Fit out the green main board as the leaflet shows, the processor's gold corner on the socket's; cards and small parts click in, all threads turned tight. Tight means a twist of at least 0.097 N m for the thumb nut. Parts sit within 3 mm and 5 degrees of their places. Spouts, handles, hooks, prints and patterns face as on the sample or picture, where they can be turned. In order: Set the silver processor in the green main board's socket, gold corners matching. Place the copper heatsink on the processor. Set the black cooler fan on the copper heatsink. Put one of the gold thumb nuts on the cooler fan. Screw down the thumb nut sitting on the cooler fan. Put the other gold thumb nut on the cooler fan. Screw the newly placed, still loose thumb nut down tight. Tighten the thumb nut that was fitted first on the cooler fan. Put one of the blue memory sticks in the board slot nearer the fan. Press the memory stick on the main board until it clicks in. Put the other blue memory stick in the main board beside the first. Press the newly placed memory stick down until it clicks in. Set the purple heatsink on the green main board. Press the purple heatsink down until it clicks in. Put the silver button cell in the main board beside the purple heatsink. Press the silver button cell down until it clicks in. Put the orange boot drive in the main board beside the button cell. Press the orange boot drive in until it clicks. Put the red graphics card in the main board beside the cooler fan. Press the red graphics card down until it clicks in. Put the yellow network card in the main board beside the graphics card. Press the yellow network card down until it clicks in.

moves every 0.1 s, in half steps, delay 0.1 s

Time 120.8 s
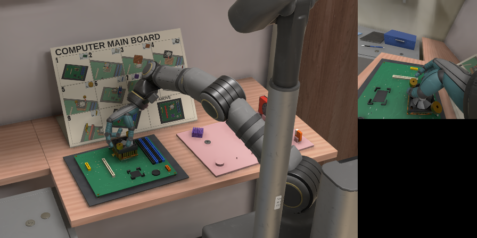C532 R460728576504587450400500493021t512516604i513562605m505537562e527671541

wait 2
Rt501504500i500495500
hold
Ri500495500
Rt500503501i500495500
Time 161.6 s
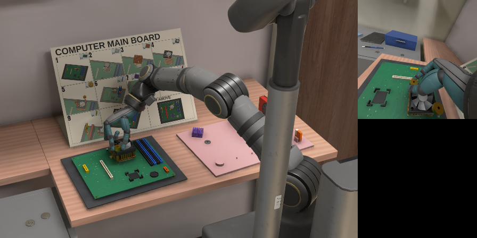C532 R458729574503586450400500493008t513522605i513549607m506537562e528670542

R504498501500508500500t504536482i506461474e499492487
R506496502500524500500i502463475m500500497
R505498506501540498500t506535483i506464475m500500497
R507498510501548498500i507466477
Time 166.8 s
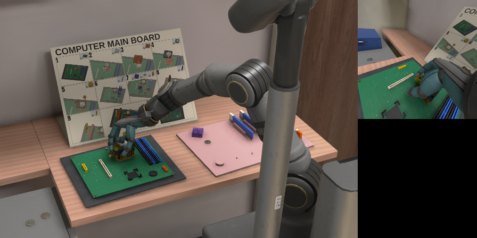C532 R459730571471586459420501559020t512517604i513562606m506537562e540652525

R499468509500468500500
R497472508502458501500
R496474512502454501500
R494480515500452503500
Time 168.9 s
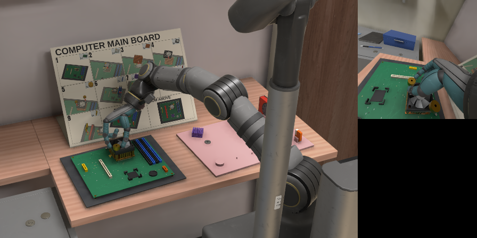C532 R457729576503586450400500493014t512520604i513557606m506537562e528672544

Rt500504500i501493500
Rt500504500i501493500
Rt501500500i500497499
R503498500501508498500t501510497i502487495m500500499
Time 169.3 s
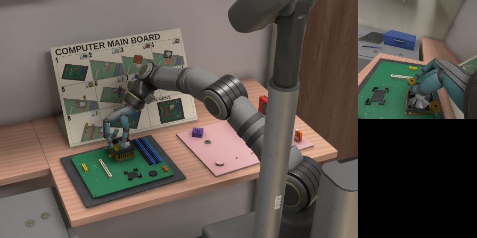C532 R457729576503586450400500493007t512523605i513550607m506537562e528672544

R504498501501524498500t502520493i504479490m500500497
R507498500502538501500t503527489i506473486e514452461
R508498499502548501500t504529487i506471483m500500497
R507498498500550500500t505532485i507469481m500500497
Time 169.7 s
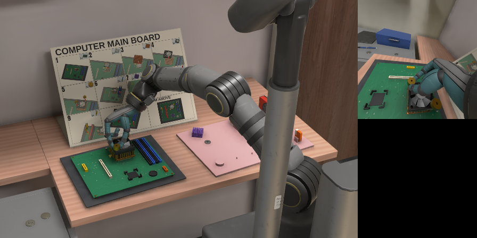C532 R457729576497587450400500506004t511526604i513548605m506537559e529668541

R507498498500552500500t507532484i507467479
R507496490499550502500t509525487i507468479m500500497
R511496491500550500500t507516491i507470480
R513496492500550500500t507515491i506470480m500500498
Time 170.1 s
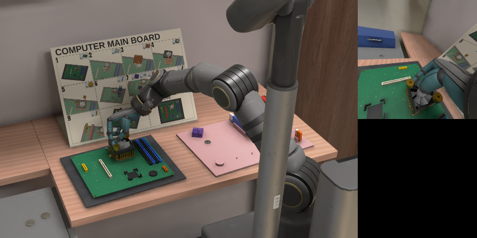C532 R457729577482587454406499535000t509544597i515542604m506537556e533661534

R513498489498550499500i507470480m500500498
R513498489500542500500t508514492i507469480m500500498
Rt508514492i507469479m500500498
Rt508515492i507468478
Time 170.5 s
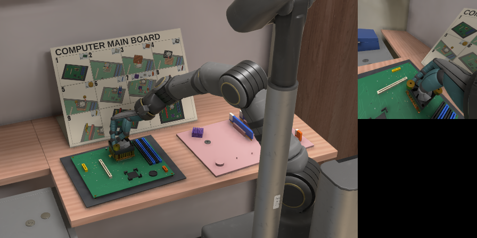C532 R457729577470587460419499558000t508546597i515541605m506538554e537655528

Rt508515491i507467477
Rt508510495i506472483m500500498
Rt506503499i505479490
R504496498500500500500t505496502i503487495m500500498
Rt504489504i502494498m500500498
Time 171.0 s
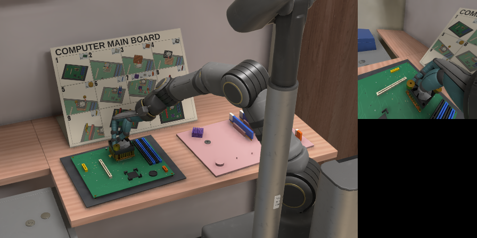C532 R457729577469587461421499561000t508546598i514542605m506538553e538654527

Rt504489503i502497499m500500499
Rm500500502
Rt503492502m500499504
Ri501498499m500499504
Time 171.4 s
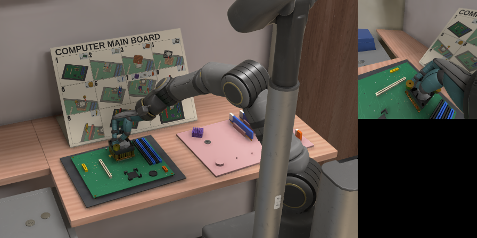C532 R457728578469587461421499561000t508539599i516542605m506538552e538654527

R503498500500500500500m500499503
Rm500500502
hold
hold
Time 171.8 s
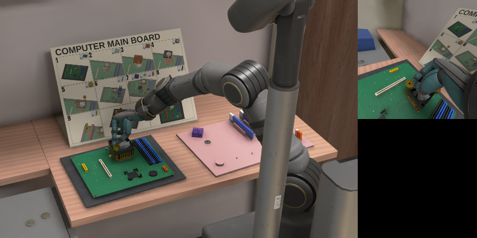C532 R457729578469587461421499561000t509538599i517541605m506537556e537654527

Rm500500501
Rt502494502
Rt502489503i499506502m500500502
Rt502482503i498516503m500500504
Rt502479503i499523503m500500505
Rt504479503i499518500
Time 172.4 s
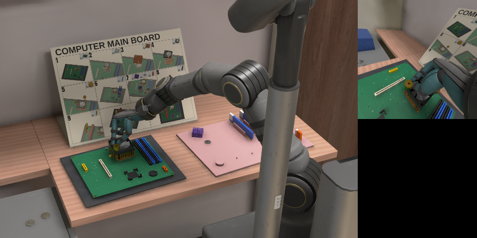C532 R457728578469587462421499562000t508532600i516549607m506537560e538654527

Rt506480504i499511499
Rt506488502i498504498
Rt503497502
R502498501t500503500
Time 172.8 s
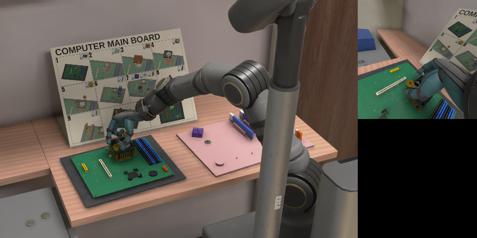C532 R457728578469587461421499561026t514511604i514562607m506537562e538654527

Rt499505500
Rt499505500i499499499
hold
hold
hold
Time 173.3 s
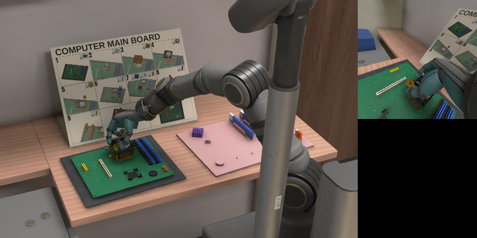C532 R457728578469587461421499561021t513516604i512562606m506537562e538654527

R504500495498486499500
R504502491498472499500
R503502490498458499500
R501500496499454502500
R500500497499454502500
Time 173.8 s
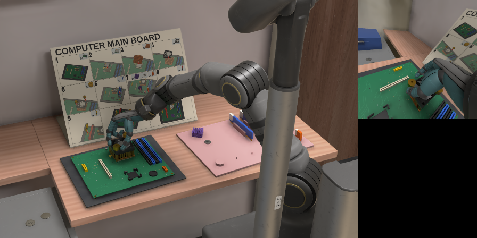C532 R458729576474587458414500551020t513516604i512562605m506537562e537656529

R499498502499454502500
R500498500500454500500
R498498499500454500500
R500500500500454500500
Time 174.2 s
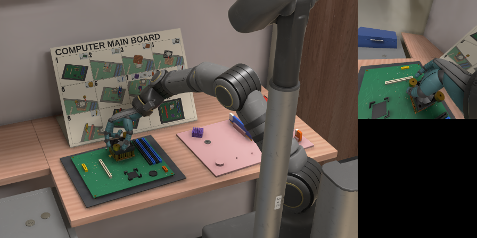C532 R458729576486587452404500527020t513516604i512562605m506537562e533661535

R500500500497454500500
R498500499497454500500
R500500500498454499500
R498498499500454500500
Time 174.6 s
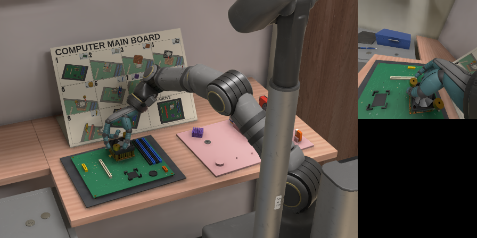C532 R458729575499586450400500501020t513516604i512562605m506537562e530668541

R498498499500454500500
R498500499499456502500
R500500497499460502500
R501500498499472502500
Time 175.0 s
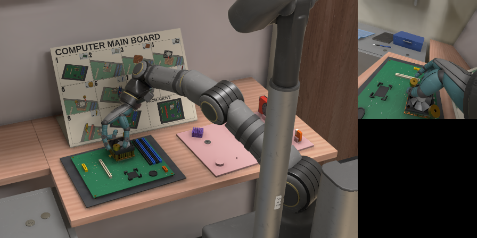C532 R458729575513586451403500475020t513516604i512562605m506537562e526679548

hold
hold
hold
hold
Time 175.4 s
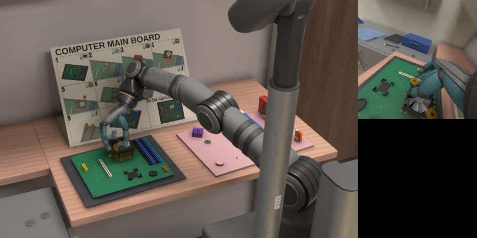C532 R458729575518586453407500464020t513516604i512562605m506537562e525687551

R499500502
R498500503501500498500
hold
R500498503
hold
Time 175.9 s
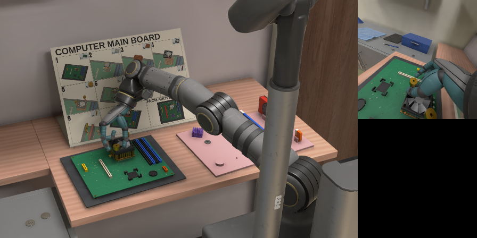C532 R457729575519586453407500464020t513516604i512562605m506537562e525688551

hold
hold
Rt499504500i500494500
hold
Rt500504500i500494500
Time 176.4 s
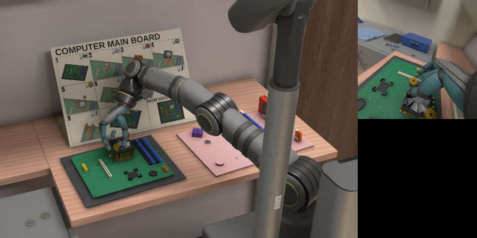C532 R457729575519586453407501464017t513518604i512559606m506537562e525688551

Rt500504500i500494500
Rt500504500i500494500
Rt500504500i501494500
Rt500504500i500497500
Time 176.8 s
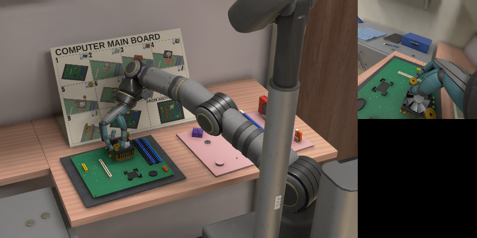C532 R457729575519586453407501464009t512522604i513552606m506537562e525688551

Rt501500500i500497499
Rt501513496i503484494m500500499
Rt503526489i506472486m500500497
Rt504535482i508465478
Rt504533483m500500497
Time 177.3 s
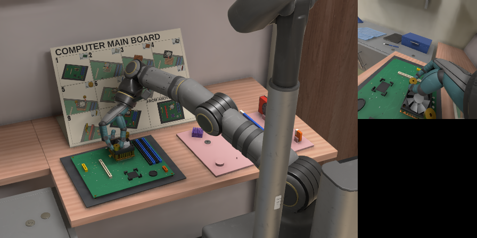C532 R457729575519586453407501464006t513525604i513550605m506537561e525688551

Rt504533483m500500497
hold
Rm500500497
hold
hold
Rm500500498
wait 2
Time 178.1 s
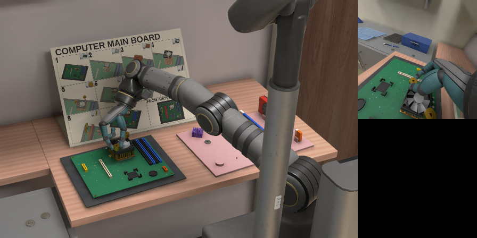C532 R457729575519586453407501464005t513526604i513550605m506537555e525688551

R503496500m500501498
hold
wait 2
R504496501500514500500
R504498501500528500500
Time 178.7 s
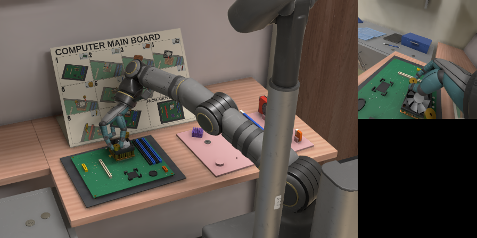C532 R457729575519586453407501464006t513526604i513550605m506538553e525688551

R506496502500540500500
R506498502502542501500e516422457
R506498502502542501500
R506498502500540500500
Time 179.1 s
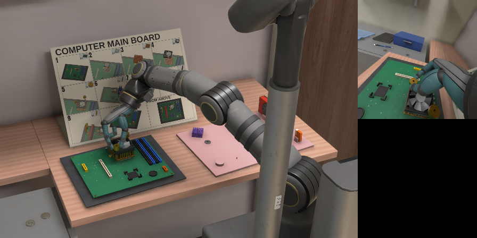C532 R457729575510586450402500481005t511526604i513550605m506538553e527677547

R504498501500530500500
hold
hold
hold
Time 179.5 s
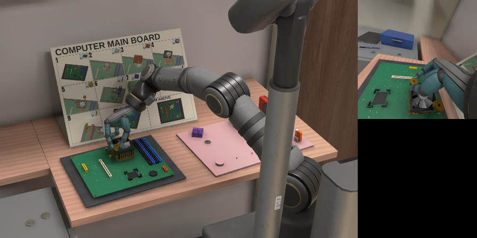C532 R458729575501586450400500499005t508527603i514550605m506538553e529669541

Rt510532484i507466479
hold
R503498502500506500500
R505498504500518500500t511532484
R505498504500528500500
R506498502500536500500
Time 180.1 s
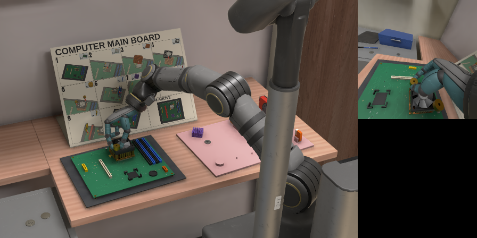C532 R458729575499587450400501502005t508527603i514550605m506538553e530668541

R506498502500532500500
Rt513532484
hold
hold
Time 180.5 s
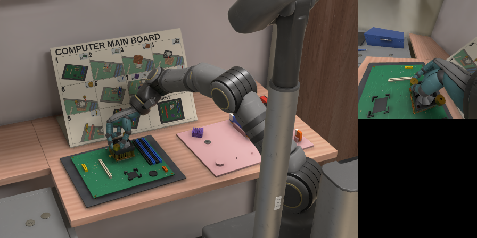C532 R458729575491587451402501519004t507528603i514550606m506538553e532663537

hold
R502498504500510500500t515531484i507466479
R503498502499516502500
R503498502500524503500
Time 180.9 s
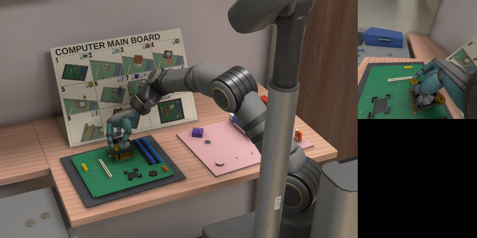C532 R458729575491587451402501521004t507527603i514550606m506538553e532662536

R504498498499522502500
R502498497500518500500
R502498497
Rt514531483
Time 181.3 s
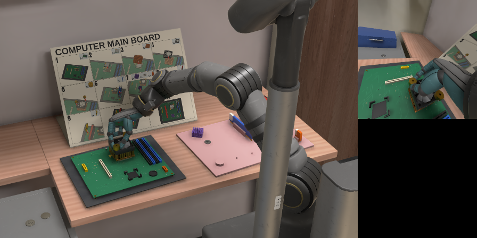C532 R458729576484587453405500532004t509527603i513550605m506538553e534659534

hold
hold
Rt508517494i503481492
Rt500499500i500499500
Ri498501500
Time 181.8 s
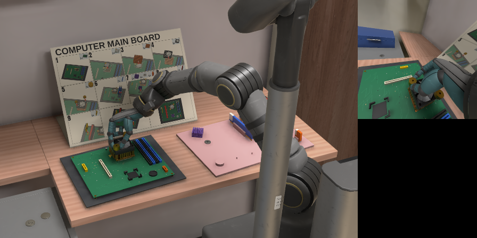C532 R458729576483587453406501534004t509528603i518551606m506538553e535659534

Rt500498500i495501499
Rt501498500i498501499
Rt501497500i499501499
Rt504491501i500508500m500498503
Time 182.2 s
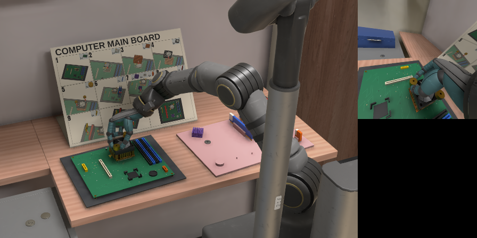C532 R458729575483587453406501534008t508525603i513553606m506538553e535659533

Rt505489501i500510499m500499503
Rt504493501i500507500m500498506
Rt502498501m499499506
Rm499500505
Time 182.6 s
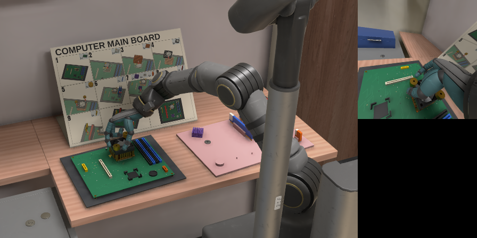C532 R458729575483587453406501534021t512515604i513562605m506536557e535659533

Rm500501504
hold
hold
R502492501
R502482501502498501500
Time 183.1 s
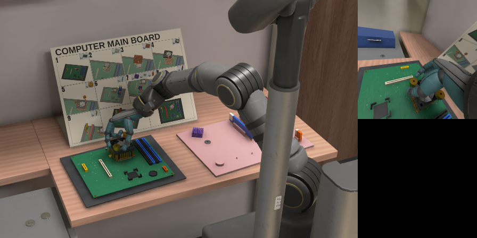C532 R458729575483587453406501534021t513516605i513562605m506537562e535659533

R500466500506490502500
R500456500512482501500
R500450500517474500500
R501450498519472501500
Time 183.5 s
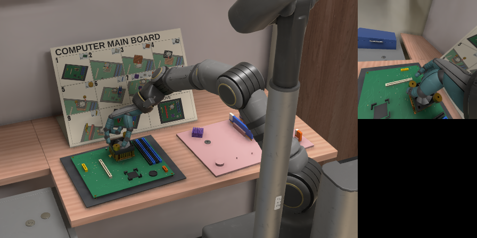C532 R458725575485588455405499530021t513516605i513562605m506537562e535658533

R501456498517474500500
R501464498512480501500
R500478500507488500500
R502488501
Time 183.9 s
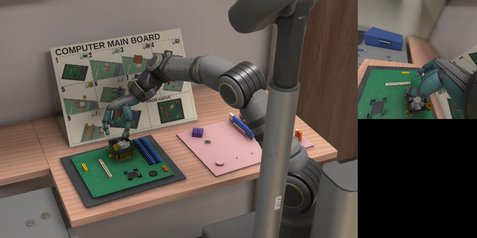C532 R458717575491592462401497516021t513516605i513562605m506537562e536658532

hold
hold
hold
B500499500
B505493500
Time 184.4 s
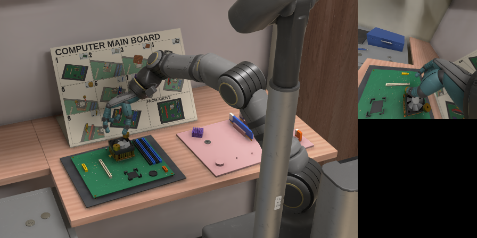C532 R458716575492592463401496513021t513516605i513562605m506537562e536658532

B514481500
B525468500
B532458500
B535454500
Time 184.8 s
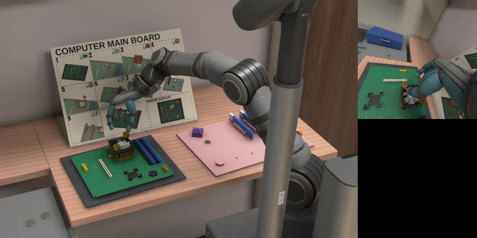C532 R462716582492592463401496513021t513516605i513562605m506537562e540657539

B533455500
B528462500
B519474500
B509488500
